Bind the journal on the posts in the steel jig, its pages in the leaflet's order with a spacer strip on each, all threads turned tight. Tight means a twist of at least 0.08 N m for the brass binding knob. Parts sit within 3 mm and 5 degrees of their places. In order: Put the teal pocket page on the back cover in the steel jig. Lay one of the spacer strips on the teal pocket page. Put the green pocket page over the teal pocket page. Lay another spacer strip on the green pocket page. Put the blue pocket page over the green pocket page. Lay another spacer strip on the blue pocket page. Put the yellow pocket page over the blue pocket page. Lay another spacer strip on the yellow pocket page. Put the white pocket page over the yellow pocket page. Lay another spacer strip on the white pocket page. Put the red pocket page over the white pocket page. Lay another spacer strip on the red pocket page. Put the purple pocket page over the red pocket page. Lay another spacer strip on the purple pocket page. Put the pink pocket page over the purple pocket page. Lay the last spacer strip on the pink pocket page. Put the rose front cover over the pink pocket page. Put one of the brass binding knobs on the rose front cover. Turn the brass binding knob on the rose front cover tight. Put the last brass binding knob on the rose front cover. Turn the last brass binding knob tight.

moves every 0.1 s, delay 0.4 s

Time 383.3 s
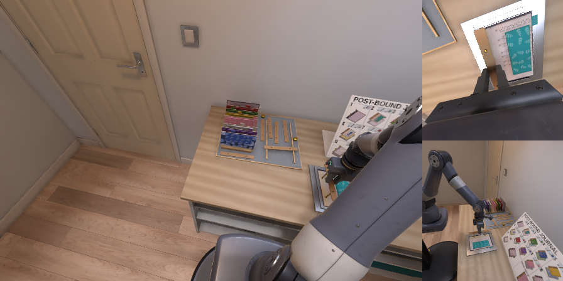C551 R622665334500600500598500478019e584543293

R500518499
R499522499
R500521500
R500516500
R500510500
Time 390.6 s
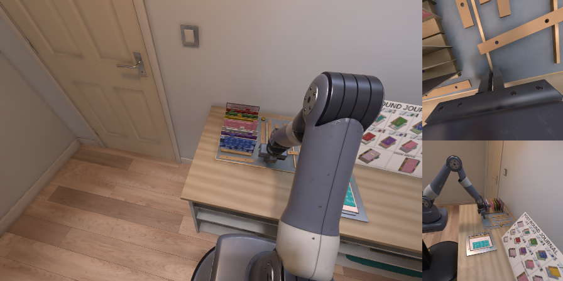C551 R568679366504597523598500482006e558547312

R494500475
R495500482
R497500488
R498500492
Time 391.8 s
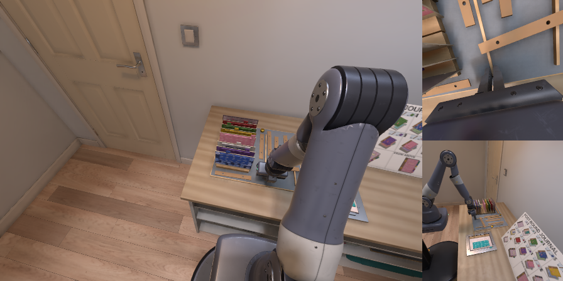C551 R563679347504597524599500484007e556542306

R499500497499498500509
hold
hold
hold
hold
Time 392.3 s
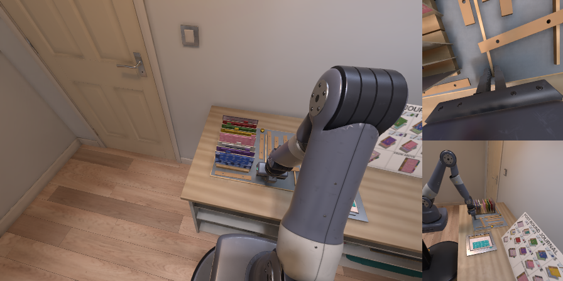C551 R563679346504597523599500485016e556542306

hold
hold
R499476495
R498454491501498501500
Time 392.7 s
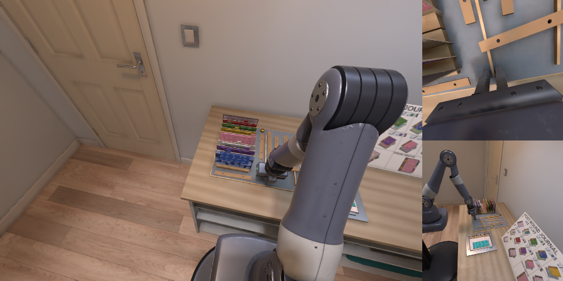C551 R563679346503597523599500486016e556542306

R497449495502491501500
R496457505503485502500
R495464512504483503500
R494470515504482503500
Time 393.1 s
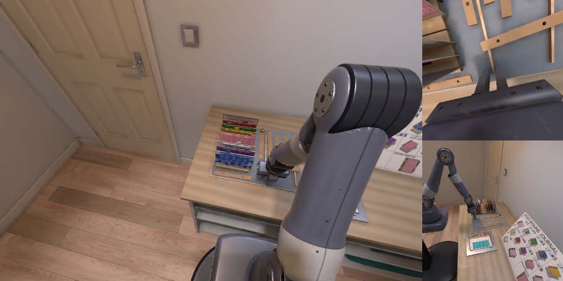C551 R562672345503597523599500486016e555539302

R494475517504482502500
R494477518504482502500
R493478520505482503500
R492480521505481503500
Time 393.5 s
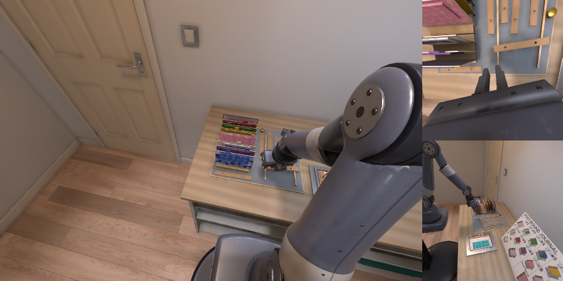C551 R560653349493596528599504512016e553529282

R492481521504481502500
R493481521504482502500
R492481522505482503500
R492482522505482503500
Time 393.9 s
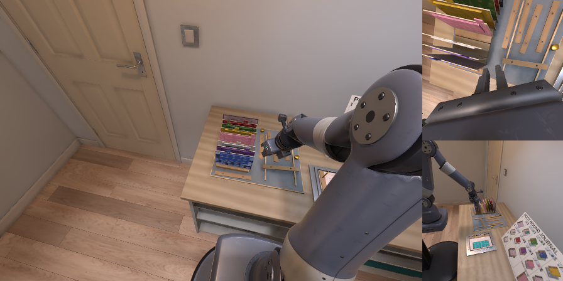C551 R556643357481593531592506539016e554529281

R492482521504482503500
R493482521504482503500
R493482521505482503500
R492483521505482502500
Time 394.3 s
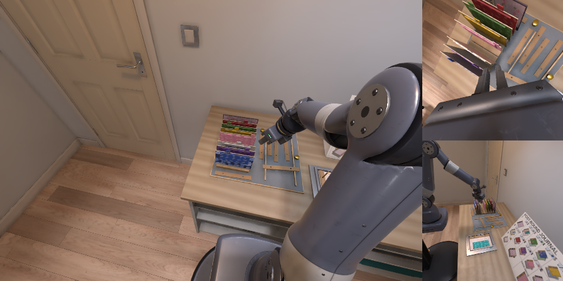C551 R553635367469590530577506563016e555530285

R492487522504482502500
R491492523504482503500
R491503525505482503500
R491514526505483503500
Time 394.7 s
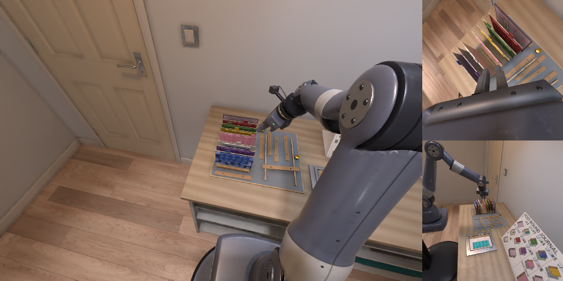C551 R549628377458587526557503582016e557533291

R492526524503486502500
R494532520502490501500
R495527514502494501500
R497517508502497501500
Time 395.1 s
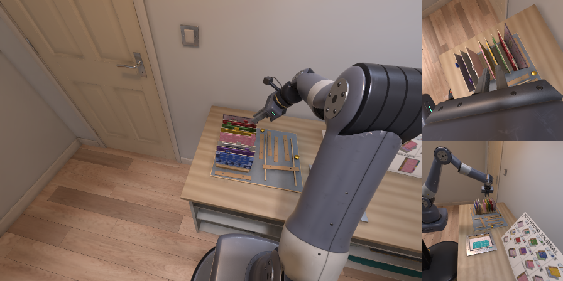C551 R546627386449584519535500594016e558538300

R499507503
hold
R501499499
hold
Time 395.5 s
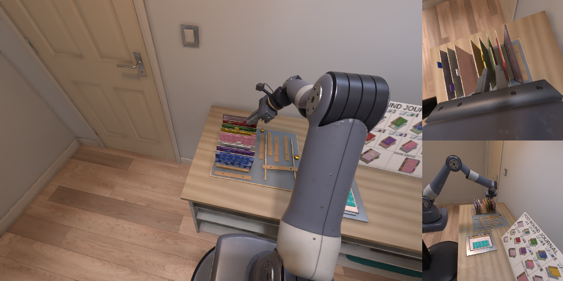C551 R543639394445582514522498598016e560548313

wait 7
R499507500499499500500
R498516501499499501500
R498522500
R499523499
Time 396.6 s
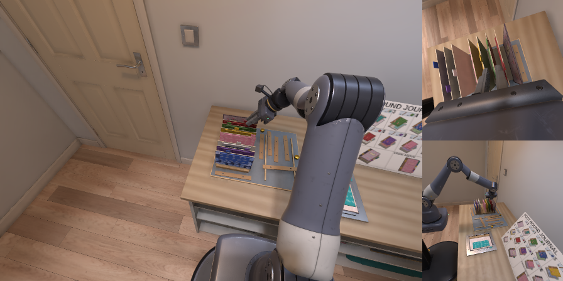C551 R543641395445582515522497598016e560550315

R500518499
R500513499
R501508499
R500504499
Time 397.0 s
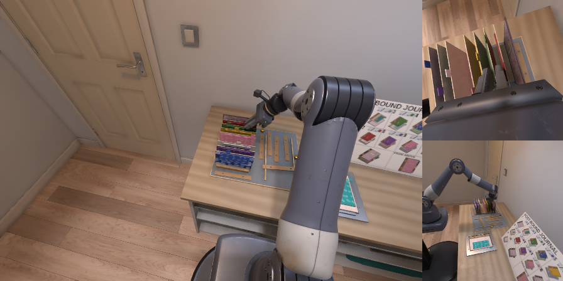C551 R542648395444582513521498598016e561553318

hold
hold
R501499499500500500484
hold
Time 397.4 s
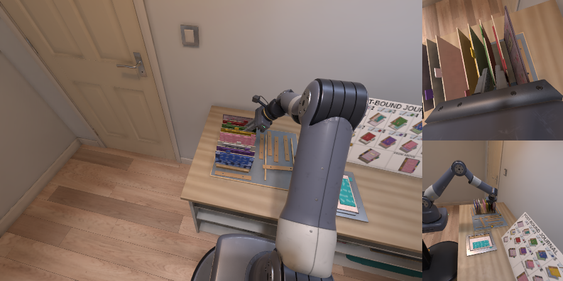C551 R542654396444582513521498598016e561556321

hold
hold
hold
R500499499
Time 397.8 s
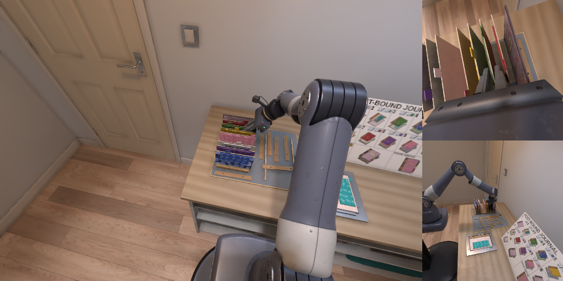C551 R542654396444582513521498598006e561556321

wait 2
R500497499499500500500
R500494500
R500491500
R501488499
R501483499500500500500
R501475498
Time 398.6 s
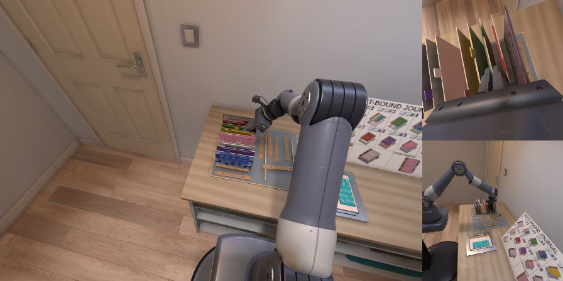C551 R542653396444582512521499598005e561556321

R504464497
R509453497
R512448497
R514446495499500501500
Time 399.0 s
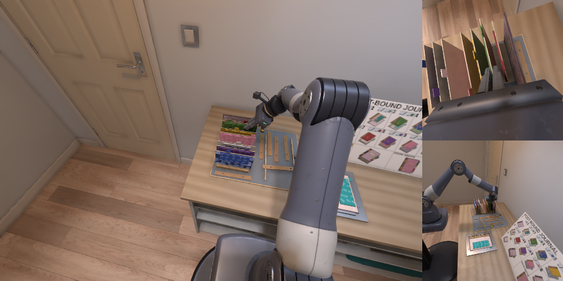C551 R542647396444582512520500598005e561553318

R518450490498502503500
R523460485497505505500
R527477480495509509500
R529494476493512512500
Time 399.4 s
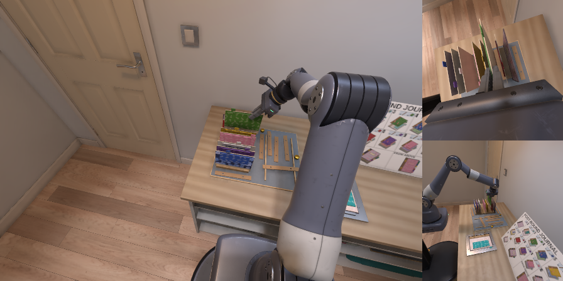C551 R546627395444582512521500598005e561546310

R530504474492512512500
R529506473492512512500
R529506474492512512500
R529506475492512512500
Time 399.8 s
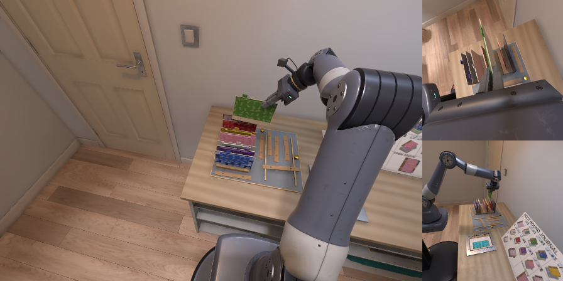C551 R557613388438577513530508595005e567542304

R530506475492513512500
R529506475493512512500
R529506475493512512500
R530506475492512512500
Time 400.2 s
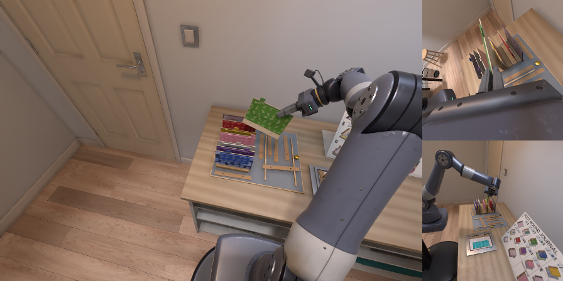C551 R568615379428568517543524587005e573542300

R531507475492512512500
R530507476492512511500
R529508476492513511500
R529508476492512512500
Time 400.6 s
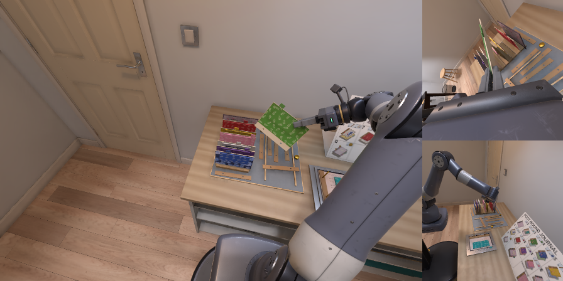C551 R583619367420554525553545572005e584544295

R531509475492512512500
R531510476493512511500
R530511476493512512500
R530512477492513512500
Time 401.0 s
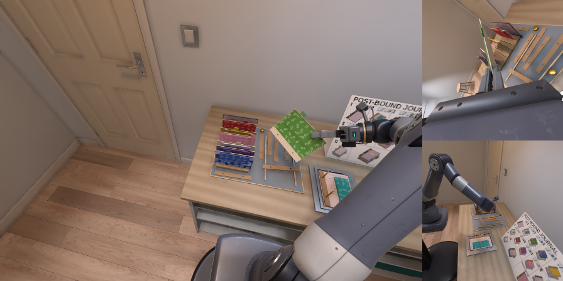C551 R596622356417543535556562555005e594547291

R530513477492513512500
R530514476493512511500
R532517476492512512500
R531518477492512512500
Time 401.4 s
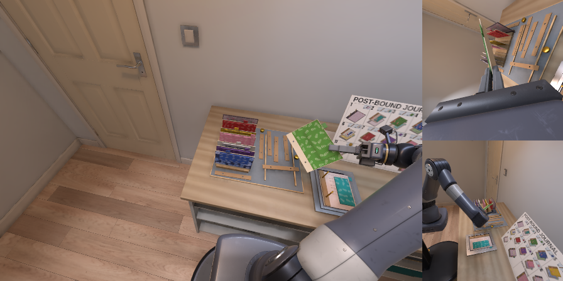C551 R611627346418533547551578536005e605553285

R531519477493513511500
R530519477493513511500
R528518479493511511500
R524515482494509509500
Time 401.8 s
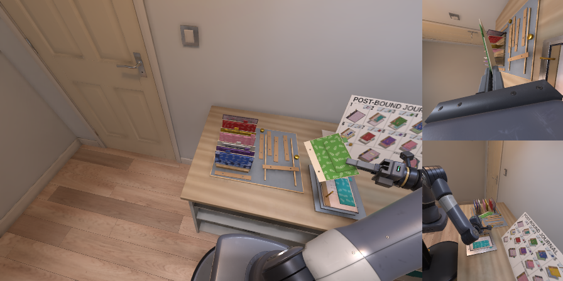C551 R625634336423524558541590517005e616561278

R518511486495507506500
R512507490497505504500
R505503496499503502500
R501501499
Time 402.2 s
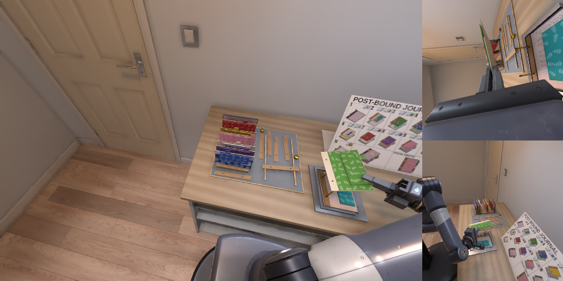C551 R638642326430519569526596501005e624570271

hold
hold
hold
hold
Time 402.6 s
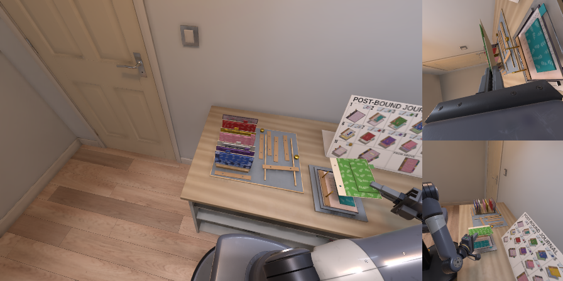C551 R643645323434518573521598495005e625572269

R498499501
hold
hold
hold
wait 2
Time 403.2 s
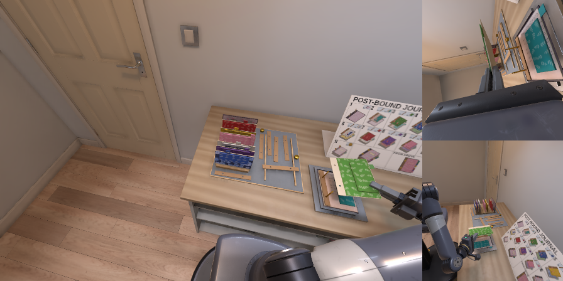C551 R642645323434518573521598495005e625572269

hold
R499509500
R499519499501500501500
R499521499
R499518500
R499514500
R499510500
R500507500
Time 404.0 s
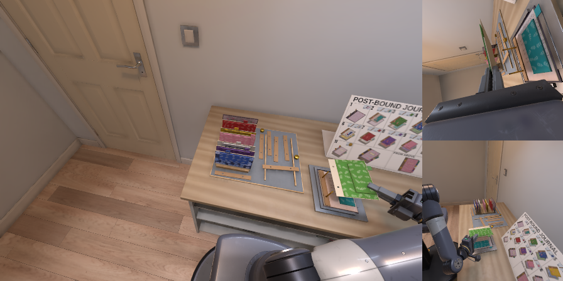C551 R642649323434517573521598496005e627575269

R499506500
R499506500
R499505500
hold
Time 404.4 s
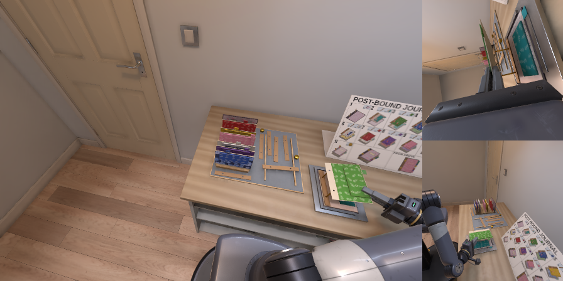C551 R642656323434516573520598496005e629581269

hold
hold
R499511499499500499500
R499523499499500498500
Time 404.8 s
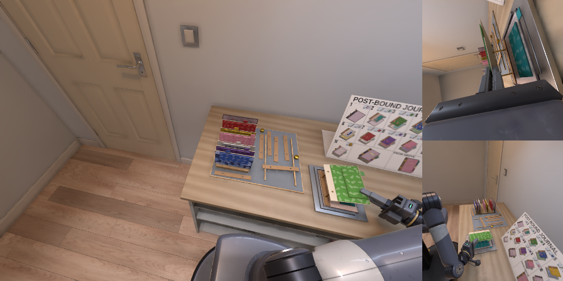C551 R642659323434516573520598496005e630583270

R499523500500500498500
R499518500500500498500
R499509500
hold
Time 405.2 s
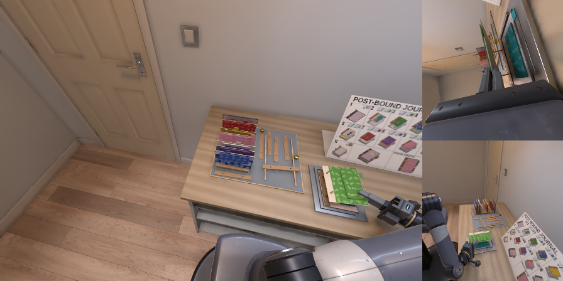C551 R642662323434518573521598495005e630584270

hold
R499499500500500500523
hold
hold
